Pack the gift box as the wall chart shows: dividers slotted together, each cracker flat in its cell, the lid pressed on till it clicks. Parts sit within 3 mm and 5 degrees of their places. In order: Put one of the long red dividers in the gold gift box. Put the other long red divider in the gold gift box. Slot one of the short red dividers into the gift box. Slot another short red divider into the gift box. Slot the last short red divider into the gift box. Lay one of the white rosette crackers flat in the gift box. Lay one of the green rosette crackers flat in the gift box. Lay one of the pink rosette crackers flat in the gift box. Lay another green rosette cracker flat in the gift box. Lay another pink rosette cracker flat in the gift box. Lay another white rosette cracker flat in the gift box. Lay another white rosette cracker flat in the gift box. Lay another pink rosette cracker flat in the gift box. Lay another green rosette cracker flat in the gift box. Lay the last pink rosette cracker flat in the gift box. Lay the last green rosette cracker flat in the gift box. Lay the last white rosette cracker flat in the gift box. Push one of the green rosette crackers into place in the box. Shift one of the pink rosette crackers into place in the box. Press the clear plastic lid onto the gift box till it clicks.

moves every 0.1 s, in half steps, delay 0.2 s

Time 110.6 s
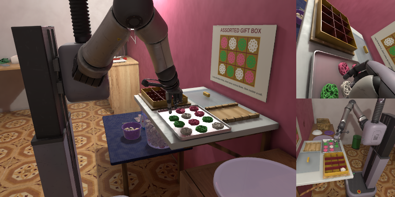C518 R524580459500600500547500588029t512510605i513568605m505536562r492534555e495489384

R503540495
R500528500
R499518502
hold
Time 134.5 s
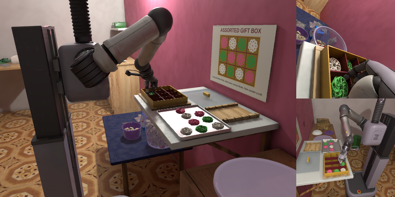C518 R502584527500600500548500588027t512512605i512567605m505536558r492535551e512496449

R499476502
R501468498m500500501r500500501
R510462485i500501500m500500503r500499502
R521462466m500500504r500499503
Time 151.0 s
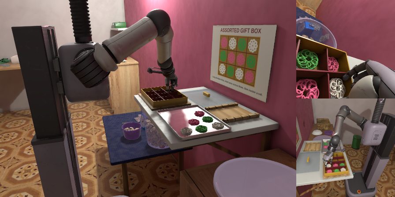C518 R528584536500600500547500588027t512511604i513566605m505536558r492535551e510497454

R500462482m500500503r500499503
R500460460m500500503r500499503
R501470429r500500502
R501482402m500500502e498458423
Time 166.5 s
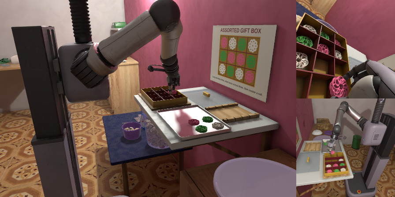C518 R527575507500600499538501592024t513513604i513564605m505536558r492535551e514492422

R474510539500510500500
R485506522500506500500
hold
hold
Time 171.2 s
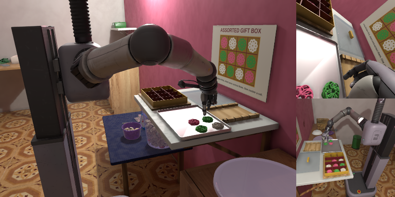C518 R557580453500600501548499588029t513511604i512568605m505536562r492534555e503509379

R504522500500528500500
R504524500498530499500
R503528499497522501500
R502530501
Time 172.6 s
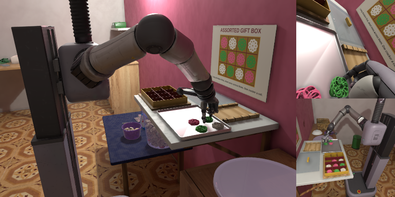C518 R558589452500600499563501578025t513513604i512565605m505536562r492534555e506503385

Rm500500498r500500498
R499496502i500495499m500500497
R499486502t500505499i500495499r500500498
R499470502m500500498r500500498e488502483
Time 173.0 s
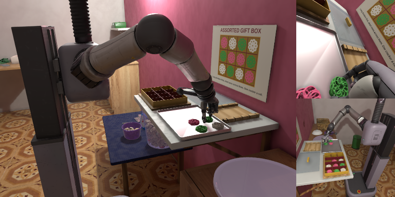C518 R558589452500600499563501578024t513514605i513565606m505536561r492534554e506503385

R497448501501498498500m500500498
R495434506500496500500
R485436535500494500500
R475448568500492500500
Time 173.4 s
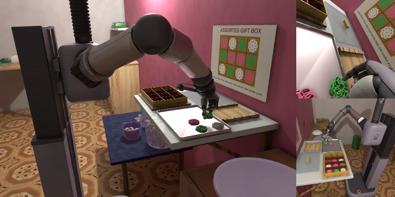C518 R558583452500600500563500578024t513514604i512564605m505536558r492534552e505503383

R464468600500492500500
R459484616500492500500e531452587
R453496622500492500500e531456600
R451500625500492500500e530462606
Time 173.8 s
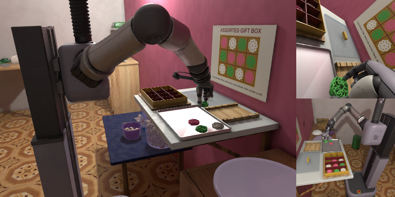C518 R553575466500600500559500581024t513514604i512564605m505536558r492534552e506495391

R451500625500492500500
R453498626500492500500
R454500625502492501500
R454500625502492501500
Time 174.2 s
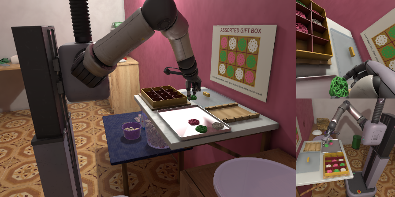C518 R545575487500600499555501584024t513514604i512564605m505536558r492534552e511489410

R456500621500492500500e509502600
R456502617501492498500e507510595
R459508605501492498500
R466512588
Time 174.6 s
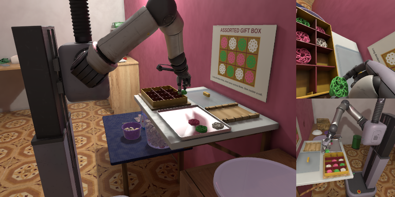C518 R539575505500600499551501586024t513514604i512564605m505536558r492534552e512488423

R474514570502494501500
R481512553
R489508532
hold
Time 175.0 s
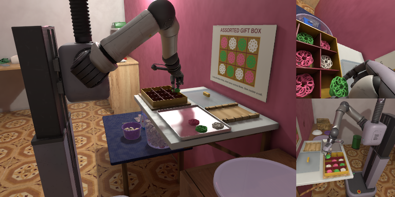C518 R533577520500600499548501588024t513514604i512564605m505536558r492534552e512491437

hold
hold
hold
hold
hold
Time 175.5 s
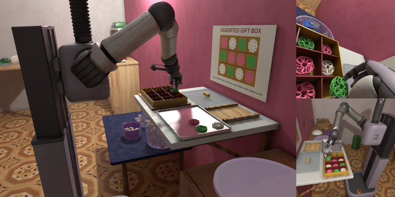C518 R533578522500600500548500588024t513514604i512564605m505536558r492534552e513492440

R499498497
hold
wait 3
R497510501
R495520502t501505500r500501499
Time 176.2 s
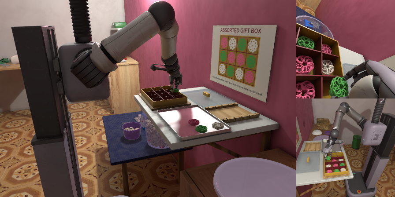C518 R533578522500600500548500588024t513514604i512564605m505536558r492534552e513492440

R495528502498500499500
R497530501
R499524502
R500518500t500504500i500497500
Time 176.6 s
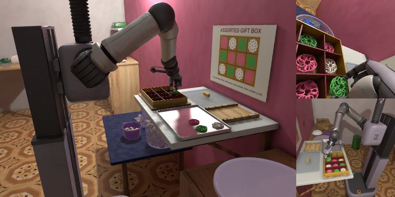C518 R532582522500600499548501588024t513514605i512564605m505536558r492535551e513493442

Rt500501500i500499500
Rt500499500i500501500
R497492501t500498500i500502500
R497484501t500499500i501500500
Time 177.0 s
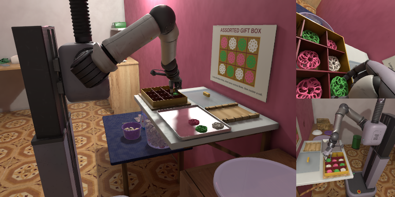C518 R532584522500600499548501588024t513514605i512565605m505536558r492535551e513494443

R497474501t500498500i500501500
R499468497t500498500i500502500
R501462480t500498500
R505460458501502498500i500501500m500500502r500499502
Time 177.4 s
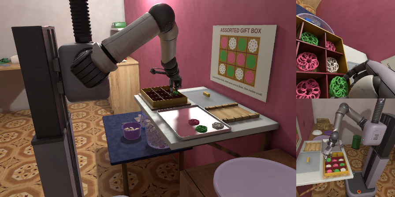C518 R532582522500600499548501588027t513512605i513566605m505536558r492535551e513493442

R509470424501504498500m500500504r500499503
R514482395500506500500r500499504e493474410
R515494374500506500500e493482392
R518498364499506502500m500500501e490488381
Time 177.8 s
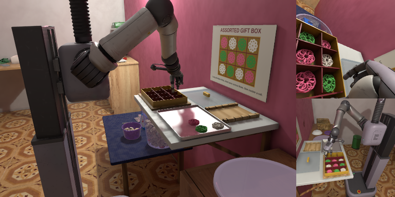C518 R533576514501600500549500587029t513511605i512568605m505536560r492534553e511489436

R518498359500506500500
R518498359499506502500
R518500359500506500500
R518500359497506501500
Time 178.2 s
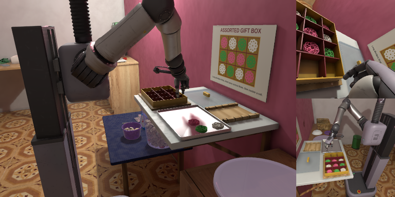C518 R537575488501600500552499585029t513510605i512568605m505536562r492534555e508486412

R519500362498506499500e449504395
R519502367498506499500e448524388
R515510380500506500500
R514520395499506502500
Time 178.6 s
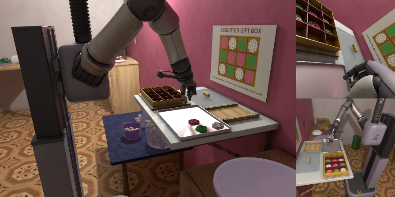C518 R541575465501600500555499583029t513510605i512568605m505536562r492534555e500486393

R510524420
R508522444
R504514469
R501506485498502499500
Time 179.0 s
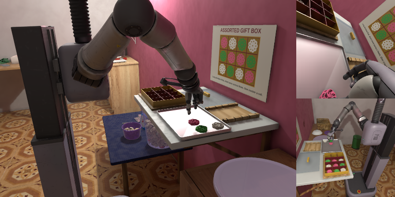C518 R543579449500600501557499582029t513510605i512568605m505536562r492534555e494494379

hold
hold
hold
hold
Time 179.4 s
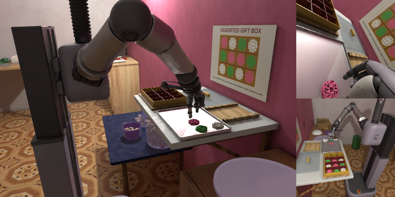C518 R543580447500600500558500581029t513510605i512568605m505536562r492534555e493495378

R501516503500502500500
R501534503499504502500e522494522
R501544503e529496528
R499540502
R499528502
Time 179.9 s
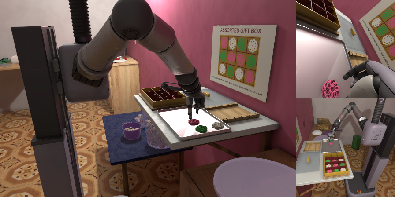C518 R543582447500600500559500581029t513510605i512568605m505536562r492534555e495494380

R497518501
hold
R499504502
hold
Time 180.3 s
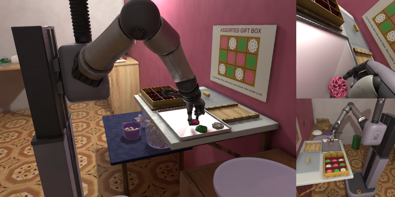C518 R543588447500600500560501580029t513510605i512568605m505536562r492534555e498495382

Rt499504500i500496500
Rt499505500i500495500
Rt500505500i500495500
Rt500501500i500499500
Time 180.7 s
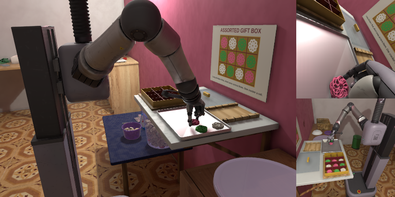C518 R543588447500600500560501580028t513511605i512567605m505536562r492534555e499496382

Rt501504499i501496499m500500499r500500499
Rm500500498r500500498
R499496502t501505499i501495499
R499486502t500505500i500495500m500500498r500500498e491496496
R499470502m500500498e483498485
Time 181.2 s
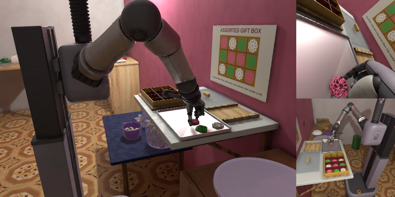C518 R543588447500600500560501580024t513513604i513565605m505536560r492534553e499496382

R496450503500498500500r500501498e470498474
R494434508500496500500e467498472
R478436531500494500500e477478497
R461446561500494500500e493454532
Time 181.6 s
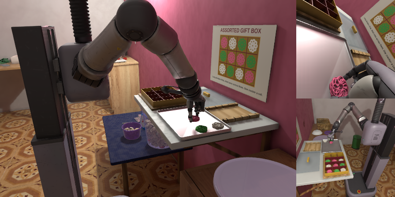C518 R543583447500600500559500580024t513513605i512564605m505536558r492534552e496495380

R445468589498494499500e511430577
R434484606500492500500e525438590
R429498612500492500500e538470577
R426502613502492501500e548504557
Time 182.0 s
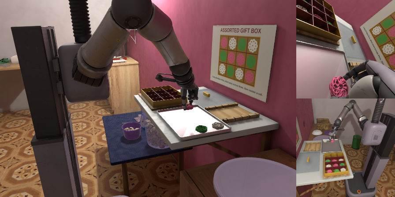C518 R537575457500600499557501582024t513513605i512564605m505536558r492535551e494489384

R427500611502492501500e555518556
R429498612502494501500e554518567
R430500610502494501500
R432504607502494501500
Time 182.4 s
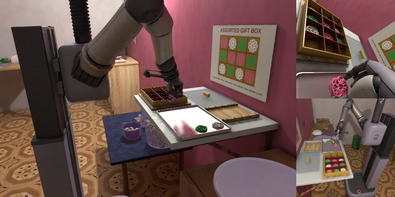C518 R525575475500600499552501585024t513513605i512564605m505536558r492535551e501486396

R440508595502494501500
R449512582502494501500
R460514563
R468514547500496500500
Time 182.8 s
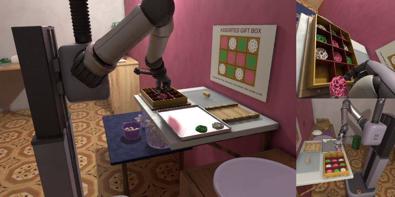C518 R514576493500600499549501587024t513513605i512564605m505536558r492535551e509488410

R481508529
hold
hold
hold
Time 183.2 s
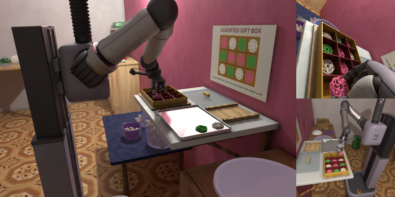C518 R509578500500600499548501588024t513513605i512564605m505536558r492535551e513490420

R498508499503500499500
R498518499
R500528500
R500530500
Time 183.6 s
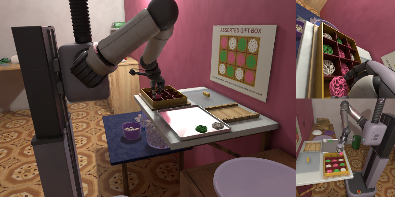C518 R509578501500600500548500588024t513513605i512564605m505536558r492535551e513490420

R500526500
R500520500t500503500i501497500m500501499
Rt500501500i500499500m500500499
Rt500499500i500501500m500500501
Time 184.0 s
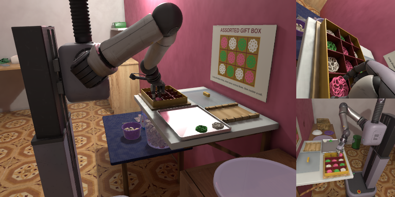C518 R509583500500600500548500588024t513513605i512564605m505536558r492535551e516495421

Rt500498500i500502500m500499501
R497498501
hold
hold
